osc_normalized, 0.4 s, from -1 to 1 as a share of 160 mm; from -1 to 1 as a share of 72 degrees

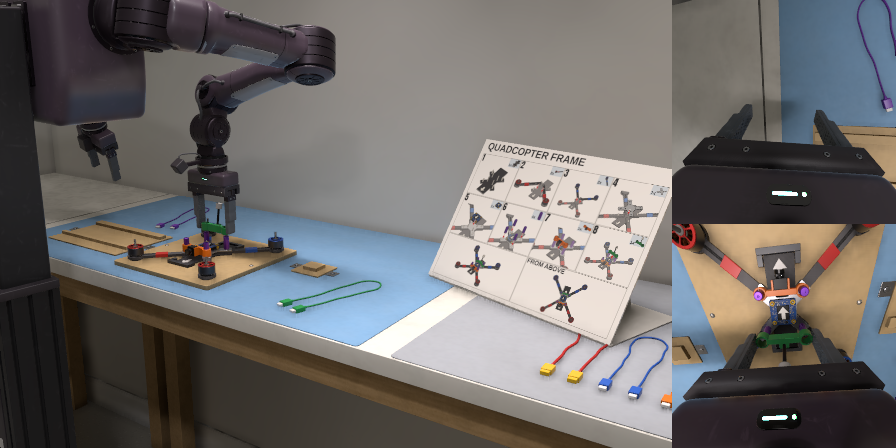R 323 -34 72, 0 0 -100, -14 99 0, 78. L 337 453 131, 29 25 -92, 4 -97 -25, 90. Base. Camera -601 -1292 494, 69 67 -26, 69 -72 -1

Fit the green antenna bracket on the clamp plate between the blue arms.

[0.008, 0.004, -0.080, 0.000, 0.000, 0.000, -0.23, 0.000, 0.000, 0.000, 0.000, 0.000, 0.000, -0.63, 0.000, 0.000, 0.000]
